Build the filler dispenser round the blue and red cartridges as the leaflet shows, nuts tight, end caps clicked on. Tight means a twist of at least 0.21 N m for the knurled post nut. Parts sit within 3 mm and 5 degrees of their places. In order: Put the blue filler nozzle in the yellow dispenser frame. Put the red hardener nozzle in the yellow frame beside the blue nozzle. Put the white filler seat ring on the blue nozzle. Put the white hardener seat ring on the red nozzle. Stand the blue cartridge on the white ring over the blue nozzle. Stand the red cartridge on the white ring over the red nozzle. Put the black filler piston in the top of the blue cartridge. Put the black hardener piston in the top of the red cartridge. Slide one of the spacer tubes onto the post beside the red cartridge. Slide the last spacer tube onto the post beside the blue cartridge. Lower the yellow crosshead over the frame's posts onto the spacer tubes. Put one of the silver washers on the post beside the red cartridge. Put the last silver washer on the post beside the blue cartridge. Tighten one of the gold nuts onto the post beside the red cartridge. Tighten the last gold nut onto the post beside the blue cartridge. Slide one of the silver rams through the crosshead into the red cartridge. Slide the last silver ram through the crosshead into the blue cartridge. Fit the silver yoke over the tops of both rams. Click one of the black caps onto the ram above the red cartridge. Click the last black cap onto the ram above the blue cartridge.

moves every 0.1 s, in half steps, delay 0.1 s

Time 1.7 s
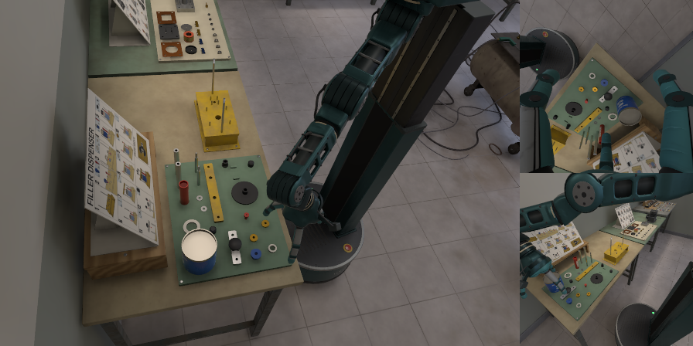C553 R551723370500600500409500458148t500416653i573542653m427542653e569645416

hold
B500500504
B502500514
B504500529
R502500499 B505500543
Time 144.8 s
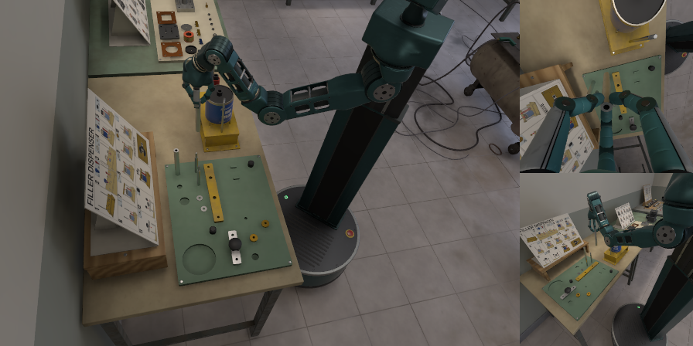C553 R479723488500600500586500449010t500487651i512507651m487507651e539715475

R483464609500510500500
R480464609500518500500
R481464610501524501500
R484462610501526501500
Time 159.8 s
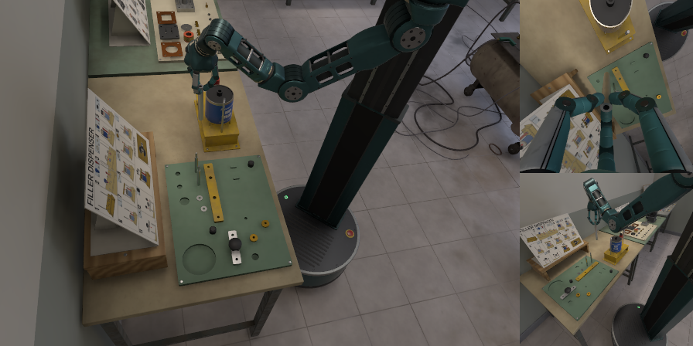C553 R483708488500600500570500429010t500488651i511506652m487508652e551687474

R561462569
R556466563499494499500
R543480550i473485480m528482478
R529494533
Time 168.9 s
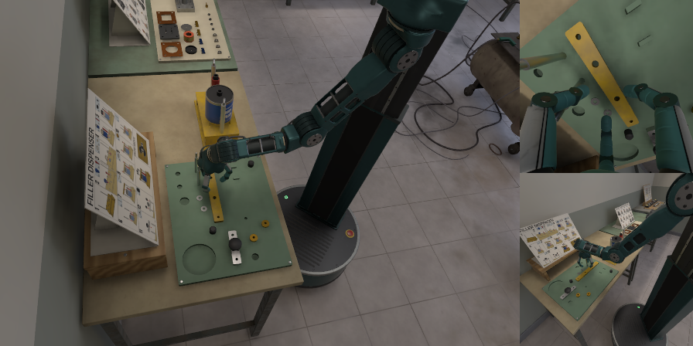C553 R494783447500600500568500427059t500462653i533519652m467519653e568718456

R500524500e503540500
hold
hold
hold
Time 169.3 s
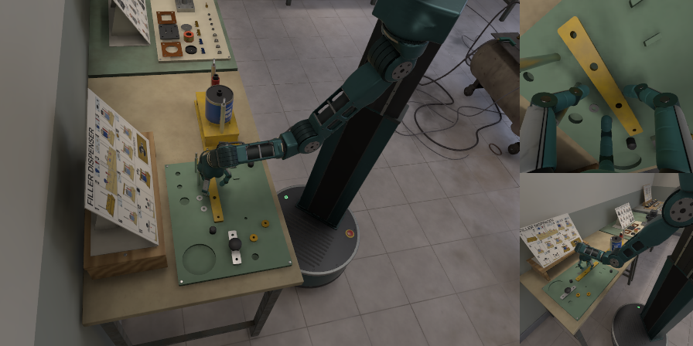C553 R494789447500600500568500427059t500462653i533519652m467519653e568725456

hold
hold
R500514500
R499526499501500501500
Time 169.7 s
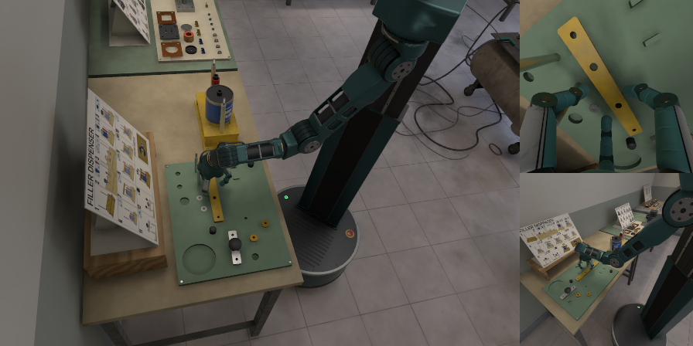C553 R494789447500600500568500427059t500462653i533519652m467519653e568725456

R499532501
R499530499
R500524500500500500500
R500518500
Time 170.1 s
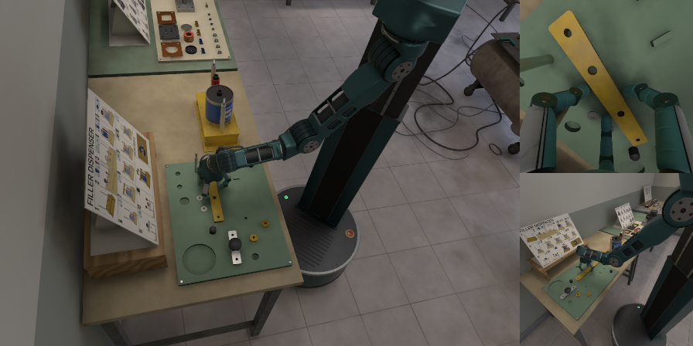C553 R494795447500600500568500427059t500462653i533519652m467519653e567724456

hold
hold
hold
Rt500505500i496497500m505497500
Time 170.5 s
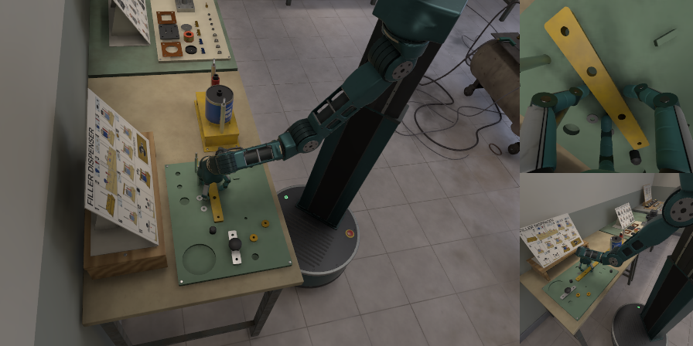C553 R494796447500600500568500427059t500462653i533519652m467519652e567724456

Ri491495500m509495500
Rt500505500i495497500m505497500
Rt500505500i496498500m504498500
Rt500505500i501500500m499500500
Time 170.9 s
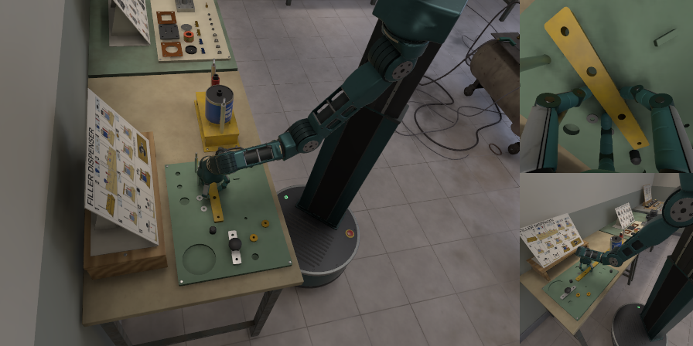C553 R494796447500600500568500427048t500467653i528516652m472516653e567724456

Rt500504498i495497498m506497498
Rt500510496i486492495m514492495
Rt500515494i478487491m521488491
Rt500515494i477486489m520489491
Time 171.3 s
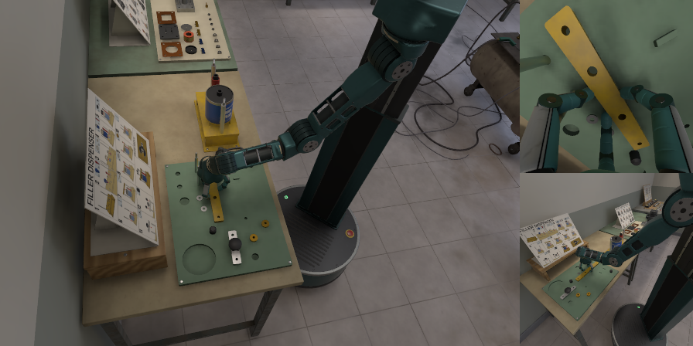C553 R494797447500600500568500427042t500472651i528516652m476514651e567724456

Ri477487490
hold
Rt500510496
hold
Ri477487490
hold
R500502500
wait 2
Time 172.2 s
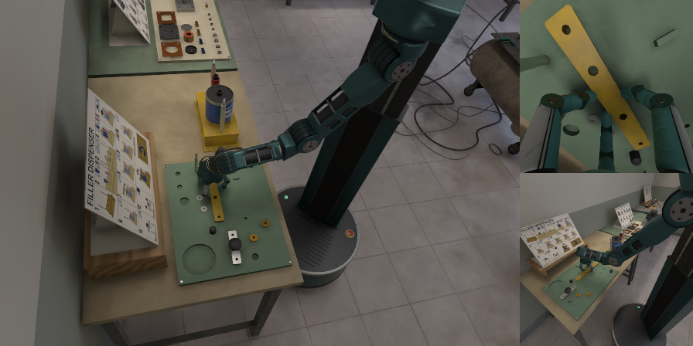C553 R494797447500600500568500427037t500476650i528516652m479512650e567724456

R501482504
R501458510
R498426521t500508496i477487490m513492493
R497406531500502500500t500507497i478487491m512493494
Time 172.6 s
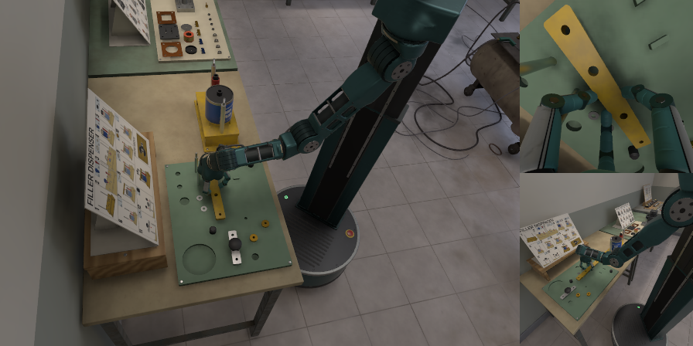C553 R494791448500600500568500427036t500476650i529517653m480511650e568725456

R498396541500504500500i479488491m511493494
R499396548
R499402559499502501500t500506498
R497410572m511494495
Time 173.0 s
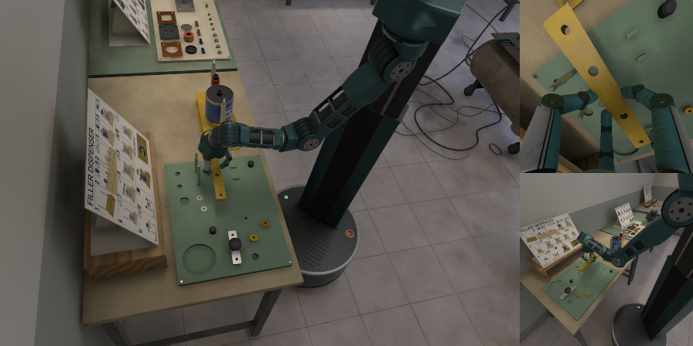C553 R494771457499600500567501426036t500477650i529517653m481511650e569726460

R497414578500502503500
R499414579
R499414579m510494495
R497416578500500503500t500506498i480488492
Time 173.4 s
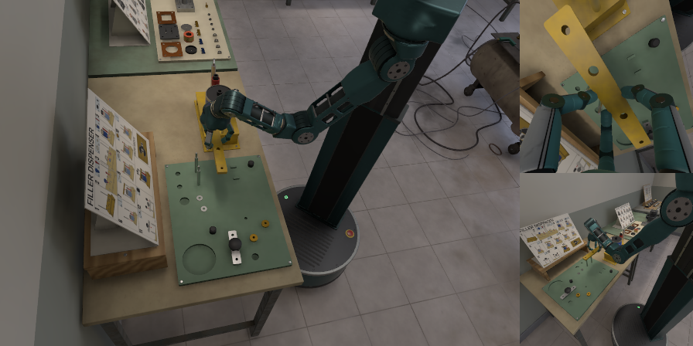C553 R493753473497600500566502425036t500476650i529517653m481511650e566725466

R497416578t500505498
R499420579500498503500m509495496
R500432589i481489492
R500452598500498503500
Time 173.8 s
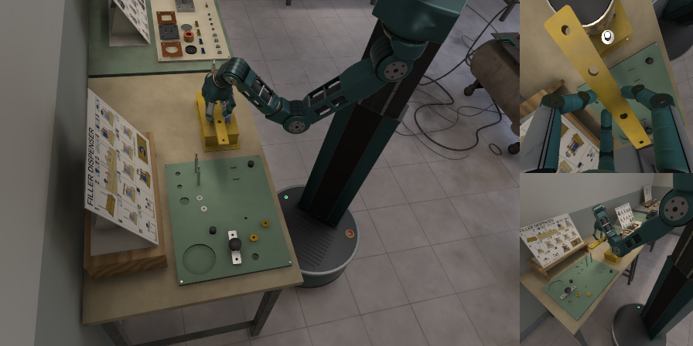C553 R493737489495600499567503425037t500476650i529517653m480511650e560721473

R498470607500498503500
R498482613500498503500
R500490615500498503500
R500494612499498504500
